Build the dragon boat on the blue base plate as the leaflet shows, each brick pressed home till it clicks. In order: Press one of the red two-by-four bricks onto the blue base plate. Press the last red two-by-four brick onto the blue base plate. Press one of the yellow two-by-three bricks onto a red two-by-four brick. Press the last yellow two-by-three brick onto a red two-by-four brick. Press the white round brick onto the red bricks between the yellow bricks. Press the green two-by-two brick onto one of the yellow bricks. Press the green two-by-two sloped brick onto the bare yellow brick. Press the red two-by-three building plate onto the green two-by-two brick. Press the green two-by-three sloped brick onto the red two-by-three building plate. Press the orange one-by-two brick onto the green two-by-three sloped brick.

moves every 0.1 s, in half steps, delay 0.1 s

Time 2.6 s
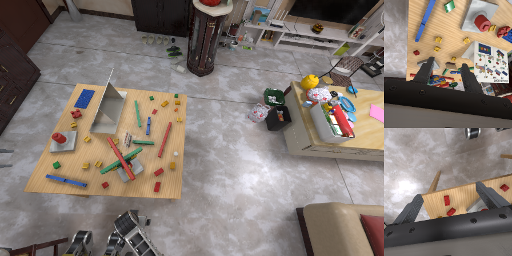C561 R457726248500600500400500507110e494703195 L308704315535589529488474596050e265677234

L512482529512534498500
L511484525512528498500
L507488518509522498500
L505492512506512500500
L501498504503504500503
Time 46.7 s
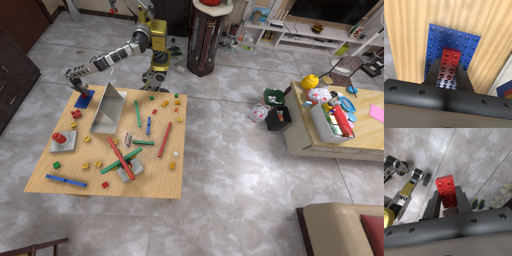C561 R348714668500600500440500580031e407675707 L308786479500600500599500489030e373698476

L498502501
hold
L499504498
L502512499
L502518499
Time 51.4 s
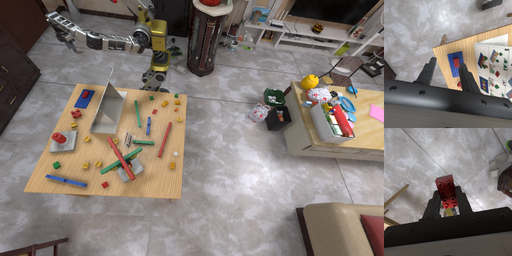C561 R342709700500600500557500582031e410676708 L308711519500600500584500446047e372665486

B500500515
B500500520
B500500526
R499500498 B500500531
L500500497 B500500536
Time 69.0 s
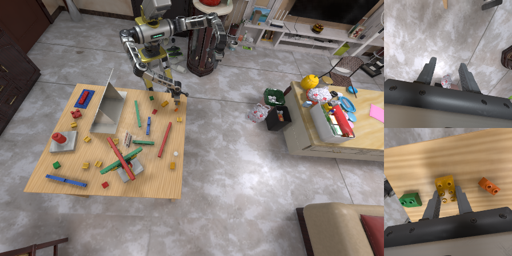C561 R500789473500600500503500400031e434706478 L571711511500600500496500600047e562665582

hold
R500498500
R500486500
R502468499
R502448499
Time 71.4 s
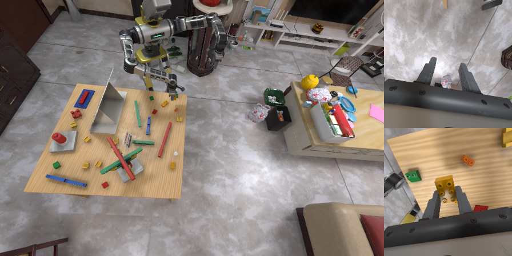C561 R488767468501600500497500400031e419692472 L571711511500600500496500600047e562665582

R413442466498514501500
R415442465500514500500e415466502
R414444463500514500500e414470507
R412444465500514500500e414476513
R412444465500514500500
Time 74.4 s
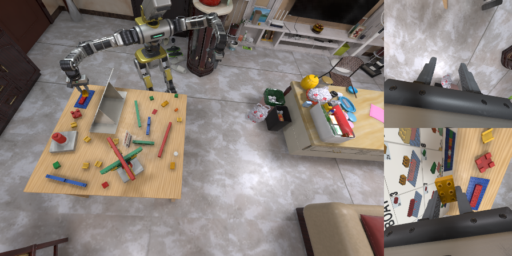C561 R341735442503600494403501477031e335703513 L571711511500600500496500600047e562665582

R431578533504522502500
R431578533504520502500e493524532
R431580533504520502500e496526527
R434582533504520502500
R435580535504520502500
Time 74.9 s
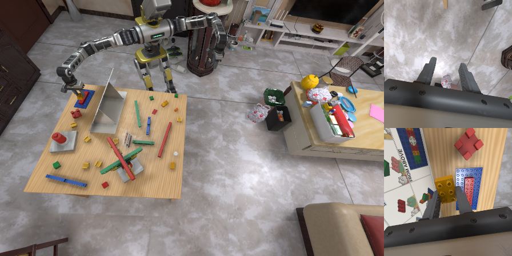C561 R322756450502600497400502496031e332710523 L571711511500600500496500600047e562665582

R438576532504518502500
R448568526503514503500e502516506
R463558518501510502500
R481548511
R491540505
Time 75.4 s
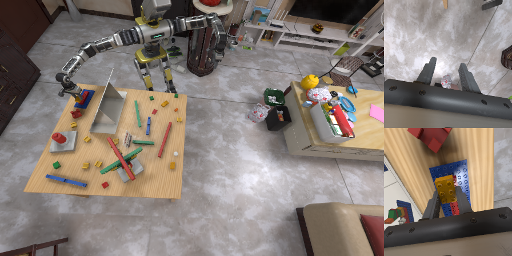C561 R307775458500600500401500511031e333713525 L571711511500600500496500600047e562665582

R496524501
hold
hold
hold
hold
R501504502
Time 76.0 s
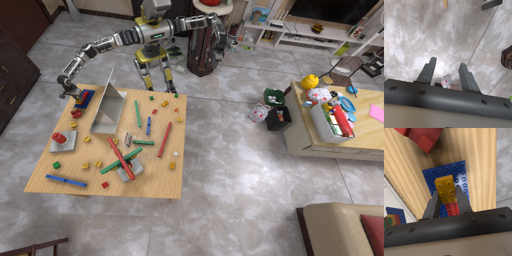C561 R306781459500600500401500511031e333714525 L571711511500600500496500600047e562665582

R501510502
R502508499
R500504497
R500502500
R503500503
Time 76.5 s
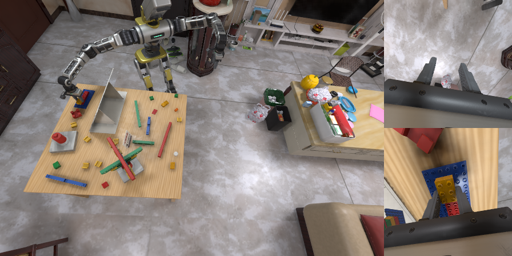C561 R306782458500600500401500511031e333714524 L571711511500600500496500600047e562665582

R500500503
R497502503
R499502498
hold
R502506499
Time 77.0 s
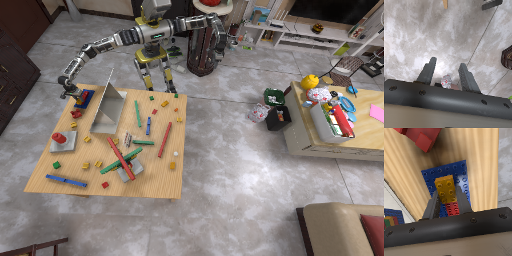C561 R306782459500600500401500512031e333714524 L571711511500600500496500600047e562665582

R500512500
R500516500
R500520500
hold
hold
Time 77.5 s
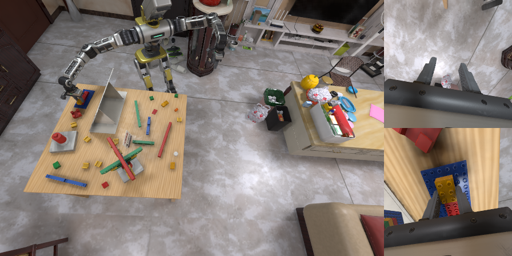C561 R306783459500600500401500511031e333714524 L571711511500600500496500600047e562665582

R500508500
R500502500e502508506
R498500501
hold
hold
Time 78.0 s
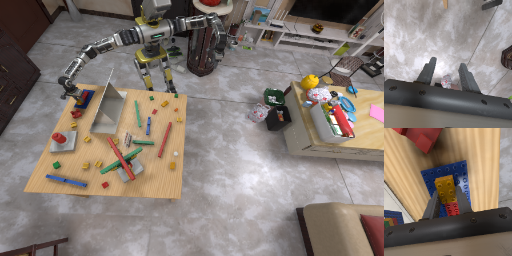C561 R306783459500600500401500511031e333715524 L571711511500600500496500600047e562665582

hold
R500500500500502500517
hold
hold
hold
R500488500 L493510498
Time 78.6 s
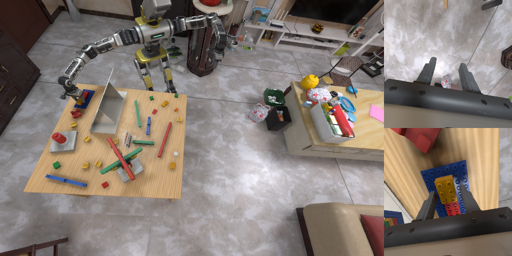C561 R306783459500600500401500512048e333715524 L571711511500600500496500600047e562665582

R500468500 L482526491
R513448494 L466548485500502500500
R535430486500498500500 L452568478
R551420477499498498500e497488503 L441582474500504500500
R558418472499498498500e501492492 L438586474
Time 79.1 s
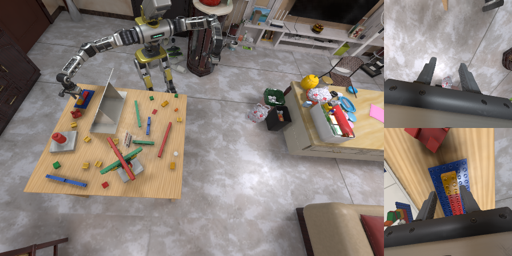C561 R309773457500600500401500512048e332712526 L564721508500600500497500600047e562668580

R562420468497498497500 L437586472500502500500
R562420465 L438586471500502500500e490524461
R562420465499500498500 L440586472498504501500e488524458
R563422462497500497500 L440584472498504501500
R564424464 L448574479
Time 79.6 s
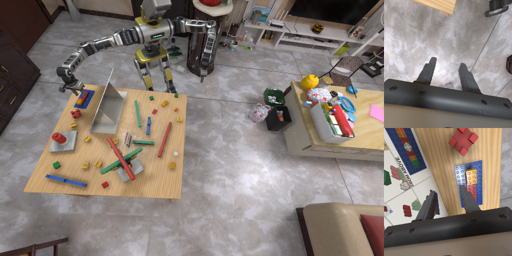C561 R325751449501600498401501511048e333708521 L547744501500600500500500600047e560675570

R567424464499498498500 L460556484500502500500
R570426464499498498500 L475532490
R571430466499498496500 L490514495
R575434468 L499502498
R579436469
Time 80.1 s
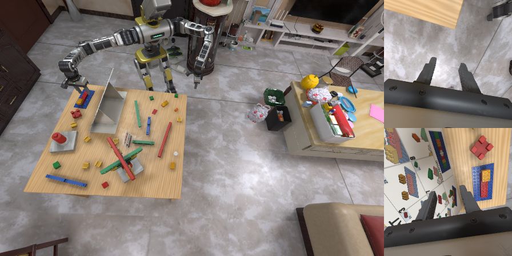C561 R343731439503600496401504509048e336699510 L538757497500600500502500600047e558680563

R586442474
R591448477500498500500
R594454483
R597462491501498502500
R601472498e532466467
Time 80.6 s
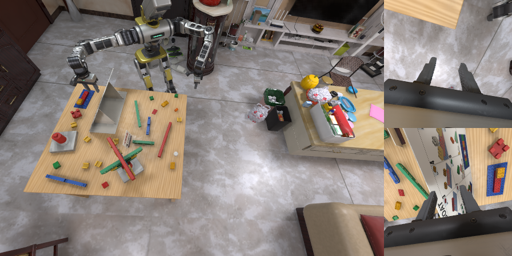C561 R366716433504600496400504509048e344689498 L538756497500600500502500600047e558680563

R603482504504498502500e535466467
R603488510504498502500e537470469
R601496514504500505500e538474470
R587500515503500503500e532476478
R564502514
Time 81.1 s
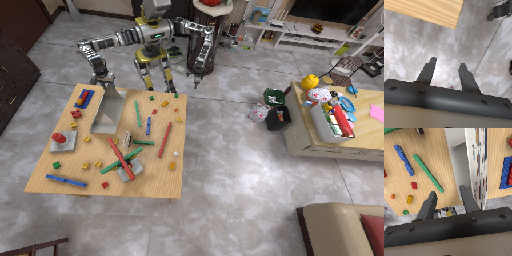C561 R393711434501600499400501508048e353681490 L538756497500600500502500600047e558680563

R538500507503498500500
R517500504
R503500500500500500500
hold
hold
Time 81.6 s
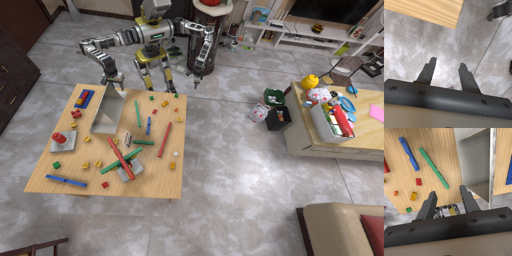C561 R403712436500600500400500507048e357678487 L538756497500600500502500600047e558680563

R500500500
hold
B500500505
B500500514
B500500524
R503500500 B500500534
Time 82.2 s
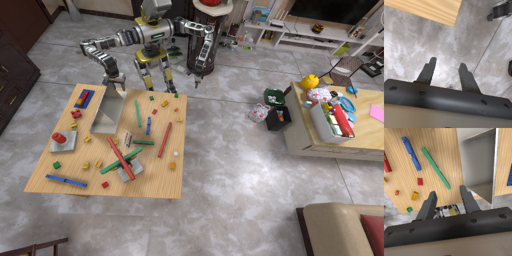C561 R407712435500600500400500504048e359678486 L541756500500600500499500600047e558680565

L501500502 B500500543
R503500500 B500500552
B499500559
L501500502 B499500566
R502500499 B500500571
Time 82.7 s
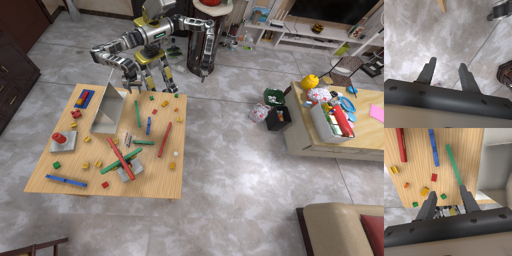C561 R435712431500600500401500486048e377678473 L555757519500600500481500598047e560680585

B500500576
R503500500 B500500579
B499500582
B499500583
B499500582
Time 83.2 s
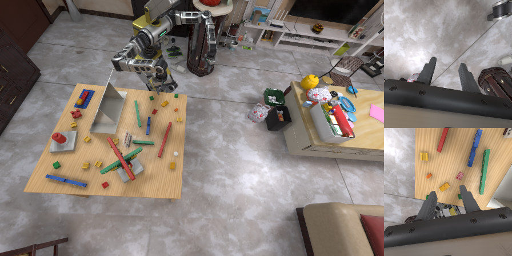C561 R480712436500600500409500458048e411678459 L568756555500600500454500589047e555680618

B500500580
L500500500 B500500577
B500500573
B500500568
R499500498 B499500562
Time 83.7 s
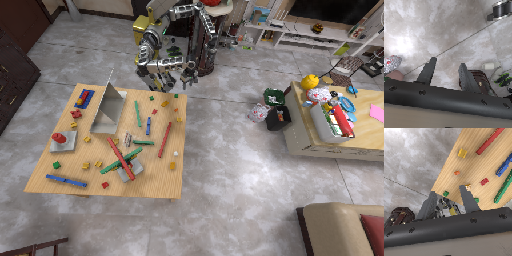C561 R520712452500600500425500434048e448678456 L572756592500600500430500572047e540680650

R499500498 B499500554
B500500546
R499500498 L500500497 B500500537
B500500528
R499500498 B500500518
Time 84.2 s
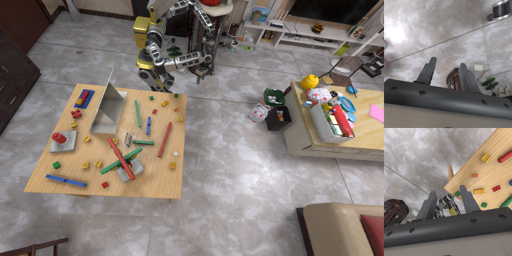C561 R542712468500600500437500422048e472678459 L569757614500600500419500558047e526680667

R496500498 L500500497
B504500501
R499500498 B511500499
L501500502 B521500498
B530500498
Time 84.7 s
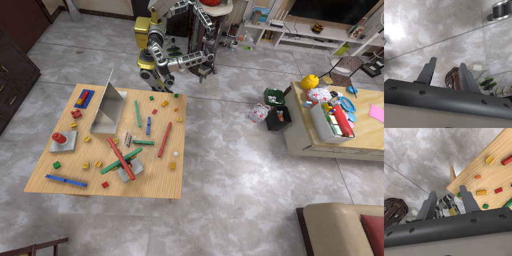C561 R546711470500600500439500421048e478678460 L571756616500600500418500557047e525680669

B539500497
B546500497
B553500496
B559499495
B563499495
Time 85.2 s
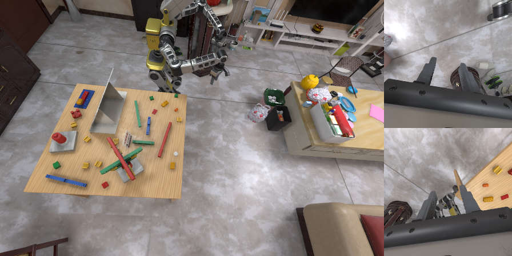C561 R569711468500600500438500421048e498678459 L595756614500600500418500558047e547680668

B567500495
B569500495
B571500494
B571499494
B570499494
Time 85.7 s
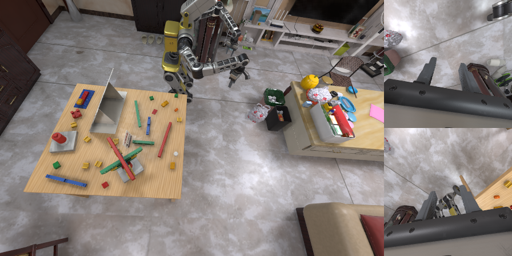C561 R603712464500600500436500423048e531678456 L632756610500600500420500559047e585680664

B568500495
B564500495
B559500496
B554500496
B547500496
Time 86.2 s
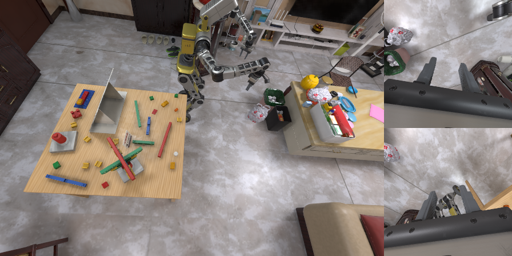C561 R635712460500600500435500424048e564678453 L667757605500600500421500561047e622680660

B540500497
B532500498
B523500498
B514500498
hold
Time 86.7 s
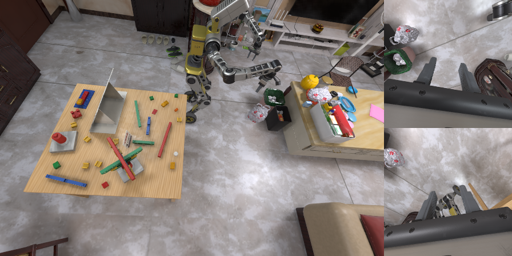C561 R652712457500600500434500425048e582678452 L685757602500600500421500562047e642680658

B502500498
B504500494
B508500488
B511500483
B513499479
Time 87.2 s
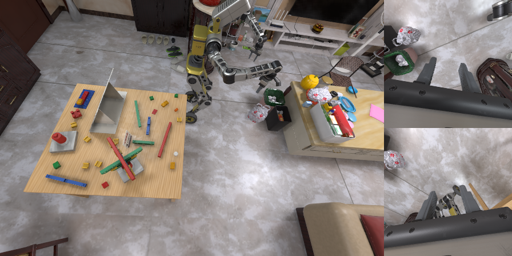C561 R651712455500600500432500426048e583678451 L688756599500600500423500564047e647680656

R499500498 L499500498 B516499475
L500500497 B519499470
B522500465
B525500461
B527499457
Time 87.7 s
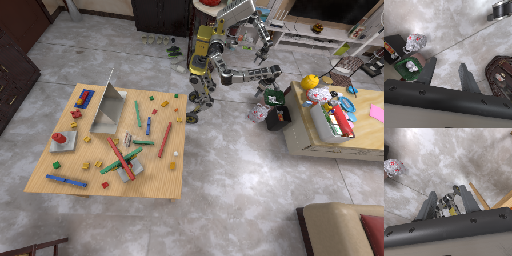C561 R647712444500600500425500434048e579679447 L699756583500600500430500572047e663680645

B530498453
B532498449
R499500498 B534498445
B536498441
L499500498 B539498438
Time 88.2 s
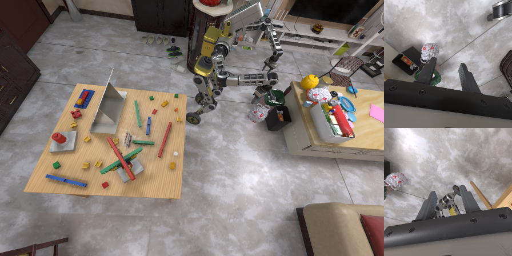C561 R636711426500600500414500449048e571679443 L714756553500600500445500583047e689680622

B541498435
B543498432
B545497428
B546497426
R499502498 B548496423
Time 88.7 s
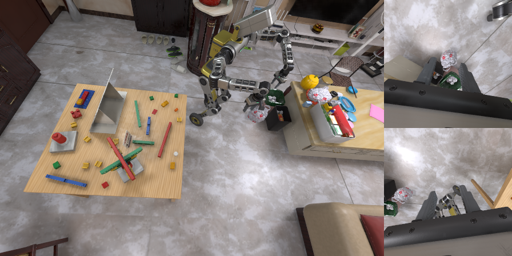C561 R618711406500600500404500472048e559679439 L725756510500600500467500595047e718680583

B549496421
L500500497 B551496419
B552497418
B553496416
B553496414
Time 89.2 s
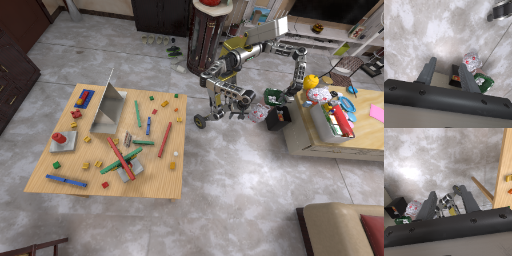C561 R591712390500600500400500502048e544679438 L723756457500600500497500600047e738681530

B554495413
B555496412
B555496411
B555495411
R498500501 B555495411
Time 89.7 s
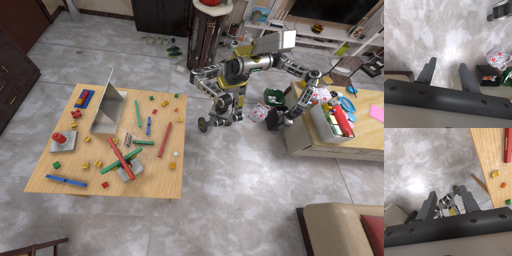C561 R557712382500600500406500534048e528679443 L704757403500600500529500596047e741681468

B556495411
B555496412
B555496413
B554496413
B554496414
